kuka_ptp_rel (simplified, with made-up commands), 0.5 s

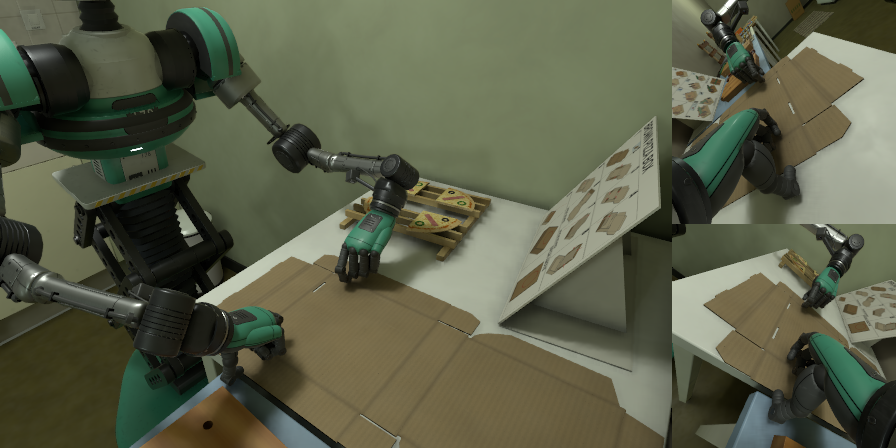R joints 53 23 -42 61 85 -80 -77, 546 -101 802, -1 10 -99, -7 99 10, 33, tips 16 12 108, 16 78 108, 6 43 75, -10 40 66, -21 39 59. L joints 37 20 -14 73 66 -90 -76, 529 166 800, 1 -9 -100, -6 99 -9, 33, tips 16 -13 108, 16 -78 108, 6 -44 75, -10 -40 66, -21 -39 60. Torso joints 258. Base. Camera 968 -350 1317, -60 62 -50, 74 67 -4

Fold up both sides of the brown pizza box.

R: PTP_REL {A1 -3.15, A2 2.85, A3 -1.78, A4 8.75, A5 0.01, A6 2.90, A7 5.83}
R: GRIP(17.0)
R: SET_thumb({thumb_x -0.3, thumb_y 2.8, thumb_z -2.1})
L: PTP_REL {A1 -3.21, A2 2.30, A3 1.35, A4 4.33, A5 1.41, A6 -1.59, A7 -0.18}
L: GRIP(17.0)
L: SET_thumb({thumb_x -0.2, thumb_y -2.0, thumb_z -0.9})
